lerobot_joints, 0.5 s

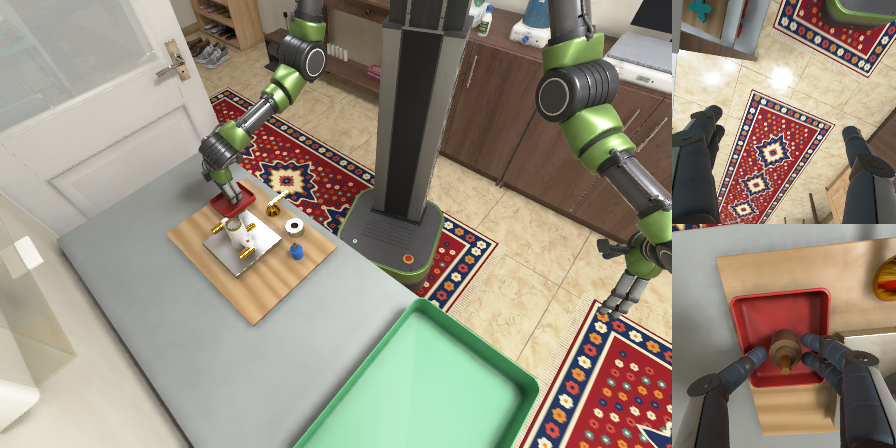R joints 18 13 64 -41 -81 -82, 486 -429 51, 0 0 -100, 32 95 0, 36, tips 0 -27 145, 12 27 147, -12 26 147. L joints 41 33 50 -27 -112 -45, 442 593 139, 0 0 -100, -100 0 0, 126, tips 0 75 145, 12 -74 147, -12 -74 147. Torso joints 773. Base. Camera 973 209 828, -53 -28 -80, -41 91 -5
{"right_j1.pos": 18.5, "right_j2.pos": 13.5, "right_j3.pos": 64.2, "right_j4.pos": -40.5, "right_j5.pos": -80.8, "right_j6.pos": -81.9, "right_grip.pos": 29, "right_thumb_x.pos": 0.0, "right_thumb_y.pos": -27.2, "right_thumb_z.pos": 145.3, "right_index_x.pos": 11.5, "right_index_y.pos": 26.6, "right_index_z.pos": 147.2, "right_middle_x.pos": -11.5, "right_middle_y.pos": 26.2, "right_middle_z.pos": 146.6, "left_j1.pos": 40.9, "left_j2.pos": 32.7, "left_j3.pos": 49.9, "left_j4.pos": -27.0, "left_j5.pos": -112.5, "left_j6.pos": -44.6, "left_grip.pos": 100, "left_thumb_x.pos": 0.0, "left_thumb_y.pos": 75.2, "left_thumb_z.pos": 145.4, "left_index_x.pos": 11.5, "left_index_y.pos": -74.1, "left_index_z.pos": 146.5, "left_middle_x.pos": -11.5, "left_middle_y.pos": -74.1, "left_middle_z.pos": 146.5, "t1.pos": 773.1, "forward.pos": 0.0, "left.pos": 0.0, "turn_left.pos": 0.0}

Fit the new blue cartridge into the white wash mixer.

{"right_j1.pos": 17.9, "right_j2.pos": 11.3, "right_j3.pos": 74.6, "right_j4.pos": -39.9, "right_j5.pos": -87.4, "right_j6.pos": -86.9, "right_grip.pos": 38, "right_thumb_x.pos": 0.0, "right_thumb_y.pos": -33.2, "right_thumb_z.pos": 145.3, "right_index_x.pos": 11.5, "right_index_y.pos": 31.6, "right_index_z.pos": 146.2, "right_middle_x.pos": -11.5, "right_middle_y.pos": 32.2, "right_middle_z.pos": 146.6, "left_j1.pos": 40.9, "left_j2.pos": 32.7, "left_j3.pos": 49.9, "left_j4.pos": -27.0, "left_j5.pos": -112.5, "left_j6.pos": -44.6, "left_grip.pos": 100, "left_thumb_x.pos": 0.0, "left_thumb_y.pos": 75.2, "left_thumb_z.pos": 145.4, "left_index_x.pos": 11.5, "left_index_y.pos": -74.1, "left_index_z.pos": 146.5, "left_middle_x.pos": -11.5, "left_middle_y.pos": -74.1, "left_middle_z.pos": 146.5, "t1.pos": 773.1, "forward.pos": -0.1, "left.pos": 0.0, "turn_left.pos": 0.0}
